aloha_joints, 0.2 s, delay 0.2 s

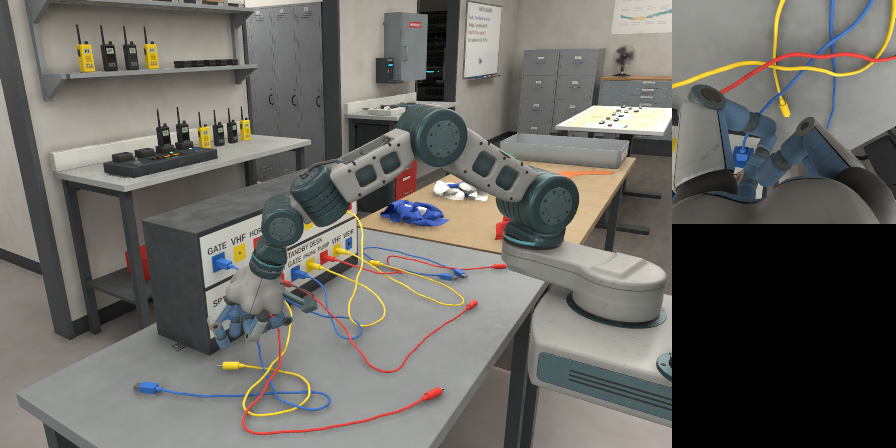R joints 15 -66 51 72 15 37 -22, 629 356 64, 36 12 -93, 41 87 27, 34, tips 0 -25 127, -23 0 98, 0 29 157, -28 0 157. Torso joints 585. Base. Camera -8 963 571, 54 -78 -31, -83 -56 -2
[0.256, -1.160, 0.897, 1.255, 0.267, 0.647, -0.388, 0.21, 0.000, -0.025, 0.127, -0.023, 0.000, 0.098, 0.000, 0.029, 0.157, -0.028, 0.000, 0.157, 0.585, 0.000, 0.000, 0.000]

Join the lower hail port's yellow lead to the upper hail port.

[0.246, -1.157, 0.907, 1.249, 0.269, 0.645, -0.382, 0.22, 0.000, -0.025, 0.127, -0.023, 0.000, 0.098, 0.000, 0.028, 0.157, -0.029, 0.000, 0.157, 0.585, 0.000, 0.000, 0.000]
